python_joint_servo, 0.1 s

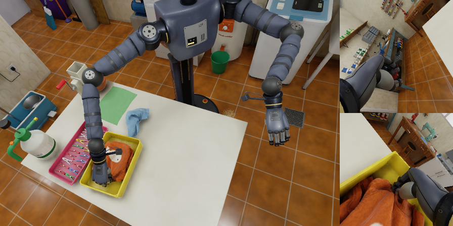R joints 61 79 -90 63 86 -26 20, 496 -684 900, 0 0 -100, 89 -46 0, 0, tips 14 42 123, 21 47 124, 4 50 125, -13 47 121, -27 49 110. L joints 84 25 -89 82 42 -48 38, 708 42 1073, 37 6 -93, -79 54 -28, 23, tips 15 -28 125, 21 -66 125, 4 -66 125, -12 -66 122, -28 -68 109. Torso joints 776. Base. Camera 889 -401 1879, -53 12 -84, 40 91 -12
right.servo_j([1.067, 1.382, -1.578, 1.104, 1.497, -0.454, 0.341])
right.gripper.move(0.000)
right.move_thumb(0.014, 0.042, 0.123)
right.move_index(0.021, 0.047, 0.124)
right.move_middle(0.004, 0.050, 0.125)
right.move_ring(-0.013, 0.047, 0.121)
right.move_little(-0.027, 0.049, 0.110)
left.servo_j([1.465, 0.439, -1.560, 1.434, 0.736, -0.830, 0.660])
left.gripper.move(0.023)
left.move_thumb(0.015, -0.028, 0.125)
left.move_index(0.021, -0.066, 0.125)
left.move_middle(0.004, -0.066, 0.125)
left.move_ring(-0.012, -0.066, 0.122)
left.move_little(-0.028, -0.068, 0.109)
torso.move(0.776)
base.move(0.000, 0.000, 0.000)

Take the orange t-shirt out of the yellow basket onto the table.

right.servo_j([1.064, 1.378, -1.579, 1.100, 1.499, -0.451, 0.339])
right.move_thumb(0.020, 0.074, 0.106)
right.move_index(0.019, 0.030, 0.115)
right.move_middle(0.005, 0.040, 0.120)
right.move_ring(-0.013, 0.047, 0.122)
left.servo_j([1.465, 0.436, -1.560, 1.430, 0.738, -0.830, 0.659])
left.gripper.move(0.024)
left.move_thumb(0.015, -0.027, 0.124)
left.move_index(0.021, -0.066, 0.126)
left.move_middle(0.004, -0.065, 0.125)
left.move_ring(-0.012, -0.066, 0.121)
left.move_little(-0.027, -0.068, 0.109)
